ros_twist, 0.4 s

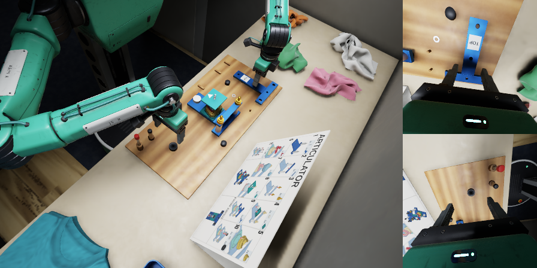R 524 -227 952, 1 0 -100, -100 -2 -1, 83. L 596 234 871, 1 0 -100, -1 100 0, 56. Base. Camera 805 -487 1612, -26 42 -87, 77 63 7

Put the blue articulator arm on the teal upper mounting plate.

right_twist: {linear: {x: -0.001, y: -0.046, z: -0.002}, angular: {x: 0.00, y: 0.00, z: 0.32}}
right_gripper: {position: 0.083}
left_twist: {linear: {x: 0.000, y: 0.000, z: 0.000}, angular: {x: 0.00, y: 0.00, z: 0.00}}
left_gripper: {position: 0.056}
cmd_vel: {linear: {x: 0.000, y: 0.000}, angular: {z: 0.000}}
